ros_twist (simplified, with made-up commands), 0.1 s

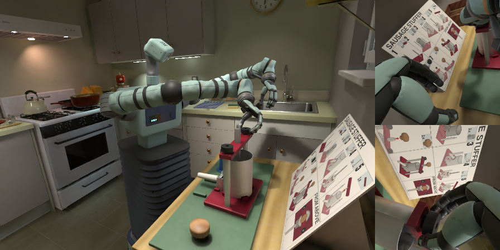R 584 46 219, 3 -74 -67, 100 4 0, 34, tips 11 14 105, 18 61 105, 3 62 105. L 508 301 262, -15 -31 -94, -91 42 0, 39, tips 13 -13 104, 18 -65 106, 4 -65 105. Base. Camera 976 -551 448, -74 61 -28, 65 76 -6

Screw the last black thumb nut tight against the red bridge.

right_twist: {linear: {x: 0.000, y: 0.000, z: 0.000}, angular: {x: 0.00, y: 0.00, z: 0.00}}
right_gripper: {position: 0.049}
right_thumb: {thumb_x: -0.001, thumb_y: 0.021, thumb_z: 0.010}
right_index: {index_x: -0.010, index_y: -0.012, index_z: 0.000}
right_middle: {middle_x: 0.000, middle_y: -0.011, middle_z: 0.000}
left_twist: {linear: {x: 0.000, y: 0.000, z: 0.000}, angular: {x: 0.00, y: 0.00, z: 0.00}}
left_gripper: {position: 0.040}
left_thumb: {thumb_x: 0.000, thumb_y: 0.000, thumb_z: 0.000}
left_index: {index_x: 0.000, index_y: 0.000, index_z: 0.000}
left_middle: {middle_x: 0.000, middle_y: 0.000, middle_z: 0.000}
cmd_vel: {linear: {x: 0.000, y: 0.000}, angular: {z: 0.00}}
